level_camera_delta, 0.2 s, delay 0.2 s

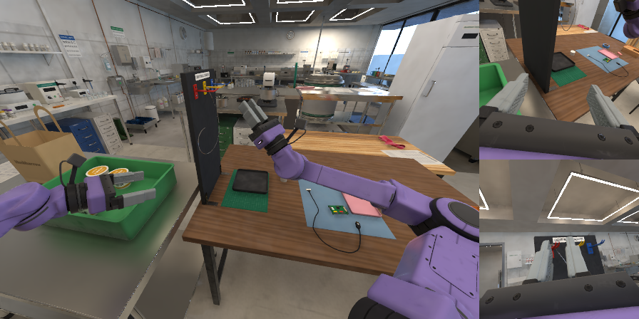R 22 116 479, -58 -66 48, 63 1 78, 24. L -273 308 365, 71 28 65, 67 2 -74, 94. Head -29 32. Camera 1344, 0 52 85, 100 0 0

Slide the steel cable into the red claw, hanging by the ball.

R519500492500499500500 L500500500 E499501
